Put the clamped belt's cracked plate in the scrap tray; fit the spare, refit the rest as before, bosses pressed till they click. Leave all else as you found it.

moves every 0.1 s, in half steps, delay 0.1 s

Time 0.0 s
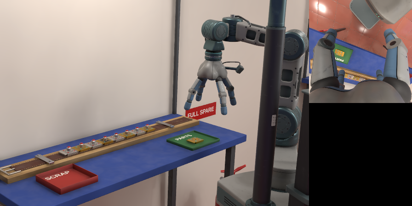C517 R554632690500600500408500461160t500407658i593500658m500593658r407500658e618575677

hold
R500494500
R500480500e500480500
R500464500e500464500
R500452500e502456499
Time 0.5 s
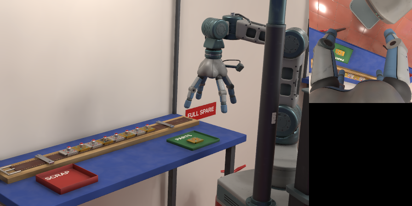C517 R554629690500600500408500461160t500407658i593500658m500593658r407500658e618574677

R500448500e502454499
R500454500e500454500
R500468500e498464501
R500486500e498484501
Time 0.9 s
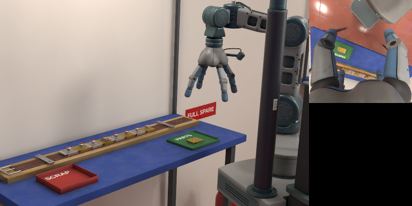C517 R554619690500600500408500461160t500407658i593500658m500593658r407500658e618564677

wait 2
R500500500
hold
B500500501
B502500507
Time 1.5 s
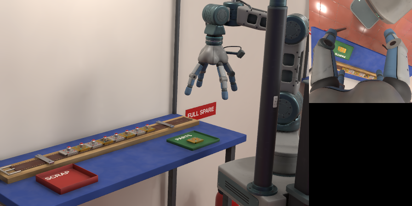C517 R554618690500600500408500461160t500407658i593500658m500593658r407500658e618562677

B504500519
B506500533
B509500545
R499500498 B511501554
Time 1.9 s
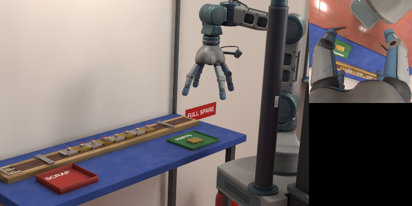C517 R550618688500600500410500456160t500407658i593500658m500593658r407500658e615562679

R498500501 B513501563
B514501569
B515501573
B515501575
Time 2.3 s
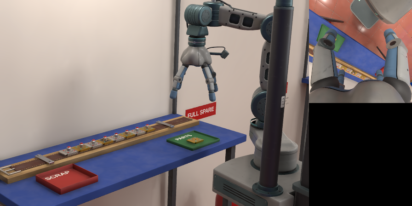C517 R536618679500600500420500440160t500407658i593500658m500593658r407500658e602562682

R499500498 B515501575
B515501573
B514501569
B513501563
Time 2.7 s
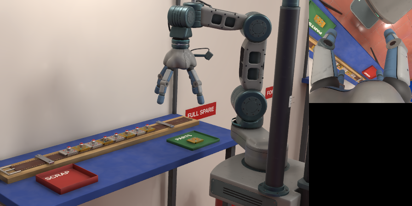C517 R522618666500600500436500423160t500407658i593500658m500593658r407500658e585562684

B511501555
B509501544
R501498502 B507501533
B505500521
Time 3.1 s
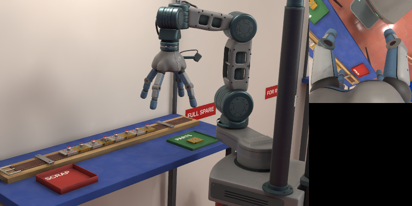C517 R514618653500600500450500413160t500407658i593500658m500593658r407500658e573562682

R501500502
hold
hold
hold
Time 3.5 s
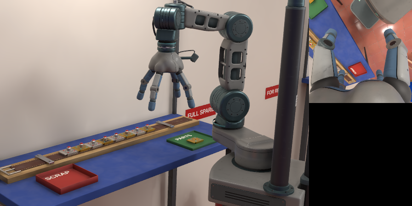C517 R512618651500600500453500412160t500407658i593500658m500593658r407500658e570562682

hold
Ri502500499r498500499
Ri509500496r491500496
Ri515500492r485500492
Ri521500488r479500488
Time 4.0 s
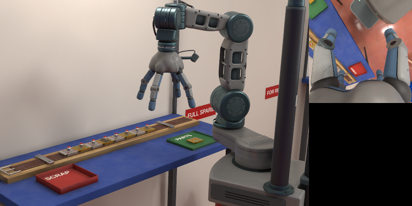C517 R512618651500600500453500412160t500407658i596500657m500593658r404500657e570562682

Ri517500489r483500489
Ri514500490r486500490
Ri511500491r489500491
hold
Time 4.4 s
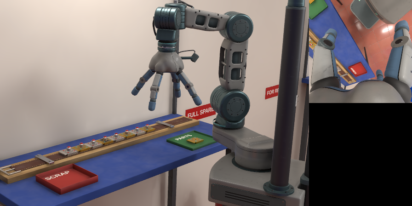C517 R512618651500600500453500412160t500407658i617500644m500593658r383500644e570562682

hold
R493500512500512500500t500511500m500490500
R486500523500524500500t500512500m500488500
R480500533500532500500t500511500m500489500
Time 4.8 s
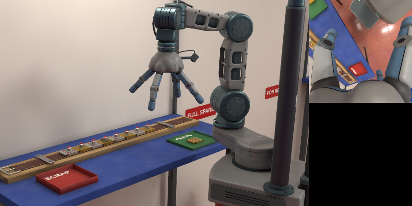C517 R512618652500600500450500413160t500410658i624500638m500591658r376500638e570562682

R477498536500536500500t500510499m500490499
R475498538500538500500t500511500m500490500
R475496538500540500500t500511500m500489500e509502504
R477496538500540500500t500510500m500489500e513502503
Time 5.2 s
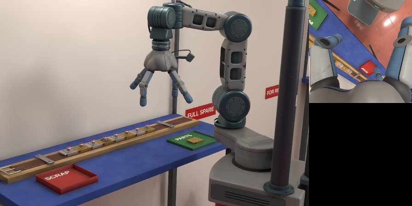C517 R507618659500600500430500429132t500426658i624500638m500576658r376500638e570562682

R480494539501538502500t500504500m500496500e507500502
R477492538501538502500t500503500m500496500e500502500
R475492538502540499500t500503500m500495500e496500499
R477492538502540499500t500515499i496500504m500478499r504500504e493500496
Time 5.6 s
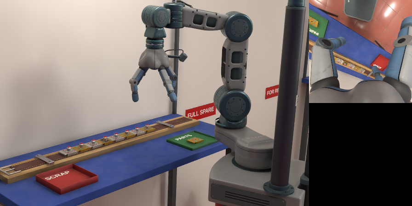C517 R502619667500600500412500452115t500434658i624500638m500568658r376500638e571562682

R477492538500538500500t500505500i499500500m500493500r501500500
R475490538501538502500t500496500i501500499m500503500r499500499
R475492536500538500500i502500498r498500498
R477494536500534500500t500495500
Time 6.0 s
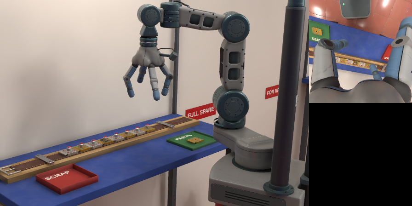C517 R497618676500600500402500479098t500440658i623500639m500558658r377500639e568562682

R477496536500526500500
R481496530501514502500
R487496520501506502500
R495498512
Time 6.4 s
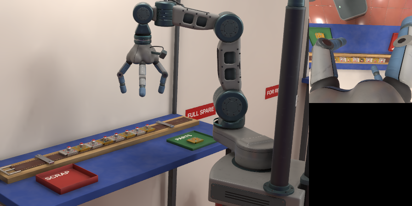C517 R492618683500600500400500498109t500436658i624500638m500564658r376500638e564562682

hold
hold
hold
hold
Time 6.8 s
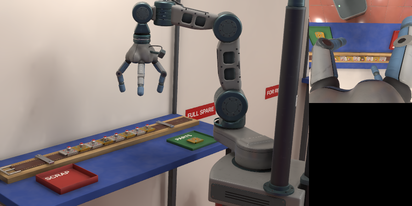C517 R492617684500600500400500499109t500436658i624500638m500564658r376500638e563562682

hold
R501506510t500512500m500489500e499504517
R502516522e497512534
R506528542t500512500m500489500e495524541
R507540554t500512495m500488498
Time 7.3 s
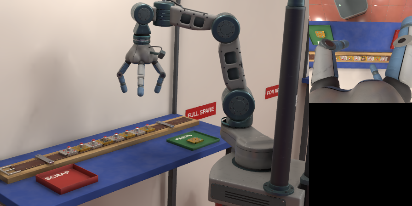C517 R492619688500600501400500499090t500446658i624500638m500555658r376500638e562563686

R507552571t500512487m500488490
R509558583t500511481m500488483
R509562591t500513476m500486472
R506562590t500512482m500488478
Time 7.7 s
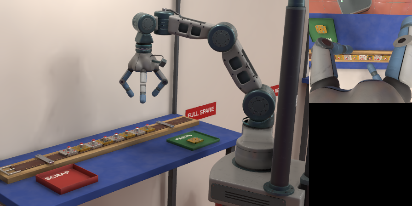C517 R493630703500600500400500499060t500462641i624500638m500540646r376500638e562572694

R506560590500502500500t500510490m500489486
R506558590t500508497m500491495
R506558590
R509560591t500504500m500495499
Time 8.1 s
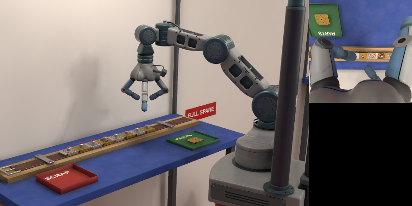C517 R495643722501600500400501499033t500475627i624500638m500527628r376500638e560585703

R509560591t500503498i498500502m500495497r502500502
R506560590t500501500i500500501m500499500r500500501
R505560584m500499500
R505562576i501500499m500500501r499500499
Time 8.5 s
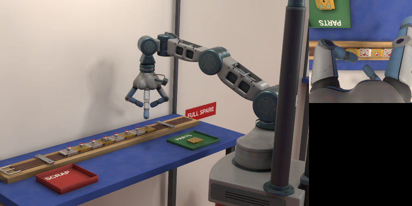C517 R497656741501600500400501500026t500478627i623500639m500523627r377500639e558597714

R505556555
R503546532
R500534516
R498524509
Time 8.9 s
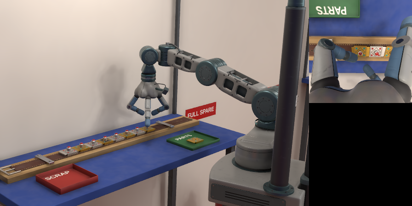C517 R498667751500600500400500500026t500478627i624500638m500523627r376500638e557609721

R499516502
R500510500
hold
R500502500
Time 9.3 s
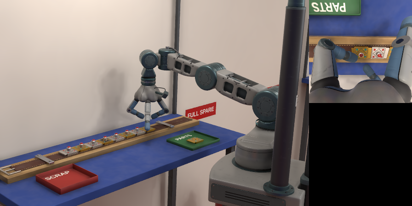C517 R497670752500600500400500500026t500478627i624500638m500523627r376500638e557614722

hold
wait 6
R499506498
R499514496
R499524496
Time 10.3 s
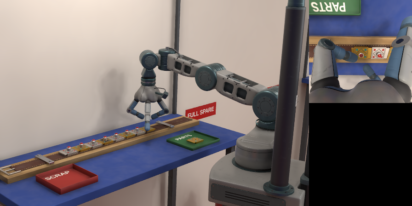C517 R497671752500600500400500500026t500478627i624500638m500523627r376500638e557615722

R499528498
R500530500501500502500
R500526500
R500520500
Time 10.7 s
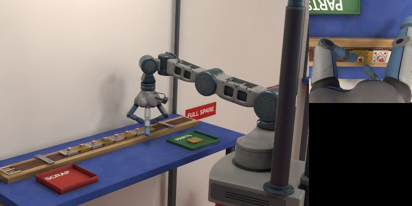C517 R497676752500600501400500500026t500478627i624500638m500523627r376500638e557620722

R500514500
hold
R500502500
hold
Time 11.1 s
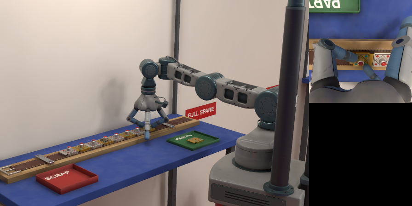C517 R497679752499600501400499500026t500478627i624500638m500523627r376500638e557624722

hold
Rt500505500m500495500
hold
Rt500505500m500495500
Rt500505500m500495500
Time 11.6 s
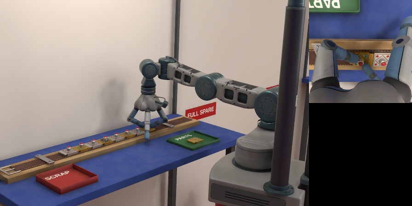C517 R497679752499600501400499500018t500482627i624500638m500519627r376500638e557624722

Rt500505500m500495500
Rt500500499m500498500
Rt500504496i498500501m500493494r502500501
Rt500508491i496500504m500487486r505500504
Rt500512488i493500506m500483480r507500506
R500494500i493500505m500484483r507500505
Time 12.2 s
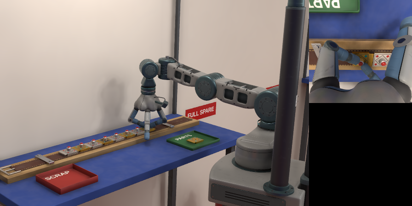C517 R497679752499600501400499500009t500486626i622500640m500514626r378500640e557624722

R500490500t500511491i493500505r507500505
R500486500i493500505m500484484r507500505
R500482500t500511490i493500505m500483483r507500505
R500480500t500512488i493500505m500482481r507500505
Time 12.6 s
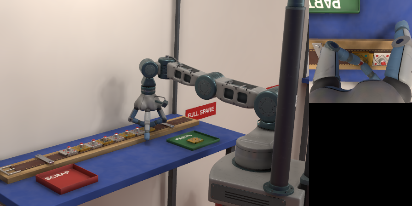C517 R497679752500600500400500500008t500487627i614500646m500514627r386500646e557623722

R500478500i493500505r507500504
R502484499t500513487i493500504m500482479r507500504
R500490500t500513488i493500504r508500504
R502488499
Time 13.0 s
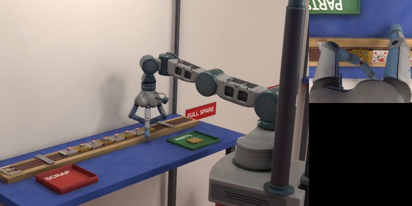C517 R497675752499600501400499500008t500487627i606500652m500513628r395500651e557620722

R501486498i495500502r505500503
R500486500
R500486500
Ri498500501r502500501
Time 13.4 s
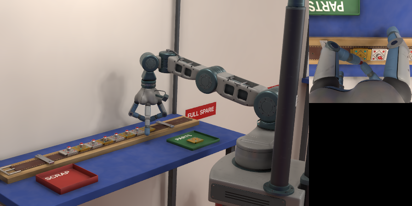C517 R497672752499600501400499500008t500487627i599500655m500513628r401500655e557617722

R500496500
hold
hold
Rt500513489i508500496r491500495
Ri517500490r483500490
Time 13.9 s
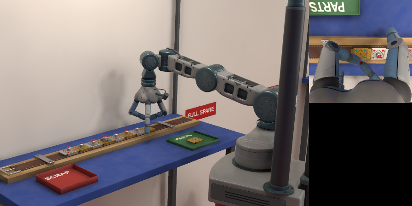C517 R497671752499600501400499500008t500487627i597500656m500513628r403500656e557615722

Ri518500489r482500489
Ri516500489r483500488
Ri514500489r487500489
Ri511500490r490500491
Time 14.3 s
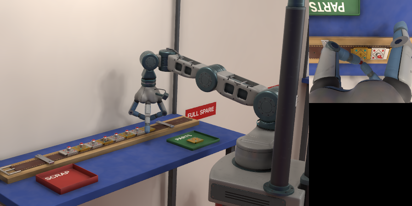C517 R497671752499600501400499500007t500487628i615500645m500513628r384500645e557615722

hold
hold
hold
R500494492500504500500
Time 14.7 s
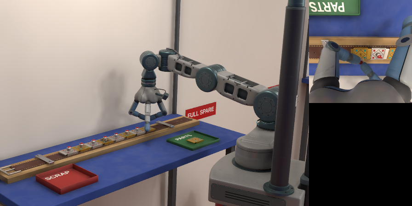C517 R497671752499600501400499500007t500487628i625500636m500513628r375500637e557615722

R503488481500506500500
R507488465500510500500
R510494447500516500500
R514498423498522501500
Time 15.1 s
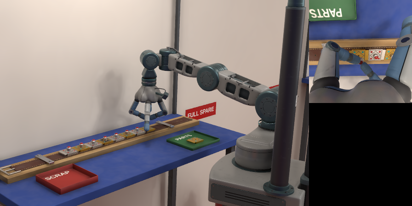C517 R498669748499600501400499504007t500487628i625500637m500513628r375500636e559614719

R519500403498526501500
R520508395499528498500
R519520397499528498500
R513540413498528501500
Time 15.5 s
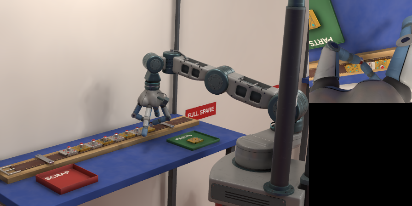C517 R502670729499600501403499522007t500487628i625500637m500513628r375500636e565615706

R511556435498524501500
R508558462498518499500
R504548484498514499500
R501534496
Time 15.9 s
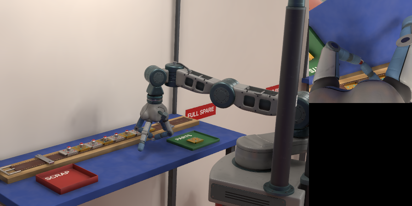C517 R504680715500600501408499539007t500487628i625500637m500513628r375500636e568624695

R499524498
R500514500
R501510502
hold
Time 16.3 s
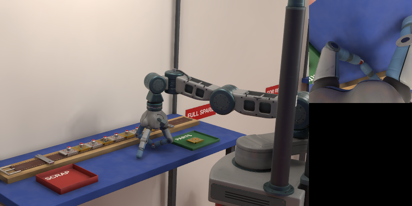C517 R504685714500600500409500542007t500487628i625500637m500513628r375500636e568629694

hold
hold
R500502500t500510491i501500499m500486485
Rt500504497m500495495
Rt500499500i499500500m500501500
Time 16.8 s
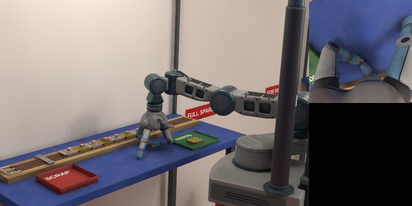C517 R504686714500600500409500542007t500487628i625500637m500513628r375500636e568630695

R500500500t500496500i499500500m500503500
R500490500t500494500i501500500m500506500
R501478502t500491500i502500499m500509500r501500501
R499466504502494499500i501500500m500507500
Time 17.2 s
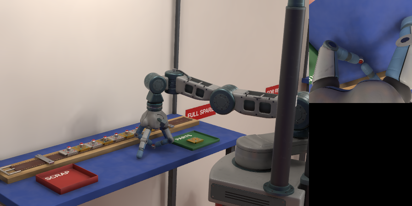C517 R504685714500600500409500542016t500482628i624500637m500517628r374500636e568629695

R493456510500486500500m500504500
R479452531500478500500r501500501
R466454555500474500500
R455470575500470500500t500501500
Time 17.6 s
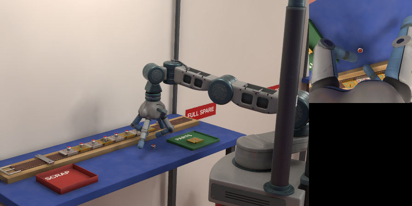C517 R501675719500600500405500531027t500477628i625500638m500523628r376500637e566621698

R450486582500468500500
R450498580502470499500
R456502573502472501500
R467512553502478501500
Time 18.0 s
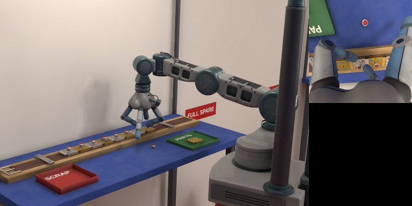C517 R491673736500600500400500509026t500478628i624500638m500523628r376500638e556616712

R480518533502486501500
R492524515
R497524505
R501522502
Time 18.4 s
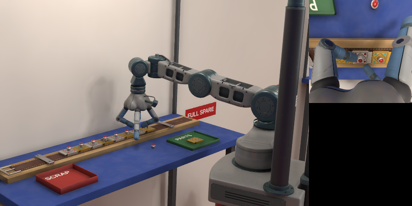C517 R487677742500600500400500500026t500478628i624500638m500523628r376500638e550620717

R500514500
R500506500
hold
hold
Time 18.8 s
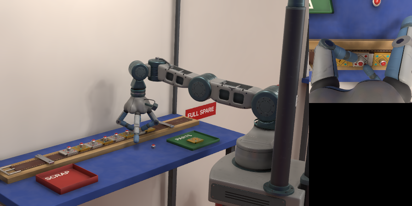C517 R487679742500600501400500500026t500478628i624500638m500523628r376500638e550624717

Rt500506500m500495500
hold
Rt500506499m500495500
Rt500506499m500495499
Rt500503500m500495500
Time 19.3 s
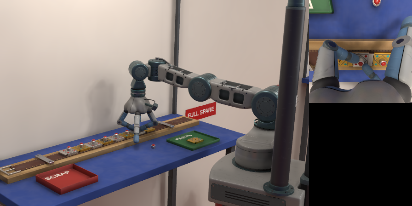C517 R487679742500600501400500500016t500484628i624500638m500518628r376500638e550624717

Rt500500499m500499500
Rt500504495i498500502m500493493r501500501
Rt500510490i495500505m500486485r503500503
Rt500513487i493500506m500482480r506500505
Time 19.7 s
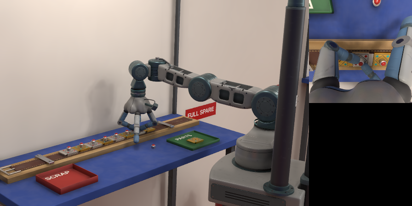C517 R487679742500600501400500500010t500486627i624500639m500515627r376500638e550624717

Rt500511489i493500506m500484483r507500505
R500498500t500511490i493500505m500484484r507500505
R499494498i493500505r507500505
R499488498i493500505r506500504
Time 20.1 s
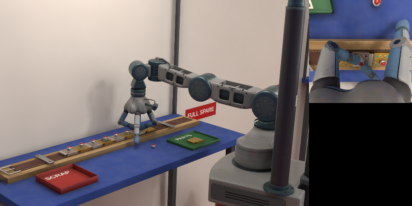C517 R487679742500600501400500500008t500487626i615500646m500514626r384500644e550624717

R499486498500498500500i493500505m500483483r506500504
R500482500t500512489i493500505r505500504
R500480500t500512488i494500504m500482481r504500503
R502484499i497500502r505500503
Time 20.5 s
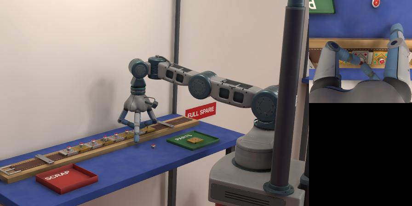C517 R487676742499600501400499500008t500487627i607500652m500514627r391500649e550621717

R500490500i500500499r507500504
R500488500
R500486500i499500500r505500503
R500484500i494500503r505500503
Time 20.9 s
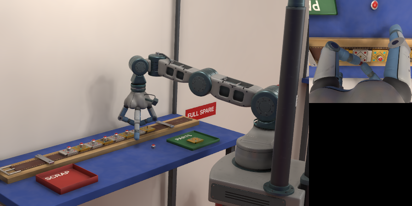C517 R487674742500600501400500500008t500487627i605500652m500514627r397500653e550619717

R500484500i493500504r505500503
R500490500
hold
hold
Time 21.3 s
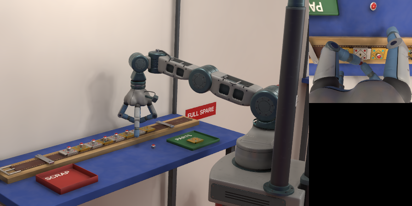C517 R487671742500600501400500500008t500487627i599500656m500514627r402500656e550616717

Rt500512489i509500494r491500495
Ri515500491r483500490
Ri517500489r482500489
Ri517500488m500482480r484500488
Rt500512489i514500489r488500490
